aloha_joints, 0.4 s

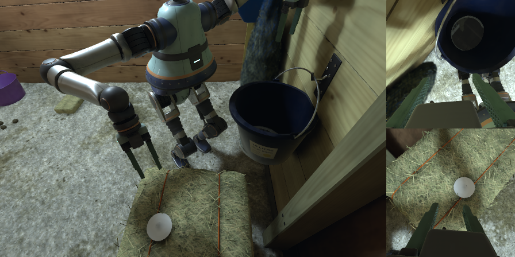R joints 124 86 -123 108 -101 68 -149, 461 -453 912, 44 -6 -89, -12 -99 1, 45. L joints 138 47 -115 98 123 -98 46, 407 244 1079, 0 0 -100, 0 -100 0, 80. Torso joints 274. Camera 783 -495 1396, -56 37 -74, 62 78 -8
[2.413, 0.816, -2.006, 1.702, 2.142, -1.714, 0.804, 1.00, 2.164, 1.499, -2.143, 1.888, -1.770, 1.178, -2.599, 0.56, 0.274]

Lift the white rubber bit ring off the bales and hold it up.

[2.413, 0.816, -2.006, 1.702, 2.142, -1.714, 0.804, 1.00, 1.978, 1.485, -2.223, 1.664, -1.798, 0.797, -2.710, 0.56, 0.274]
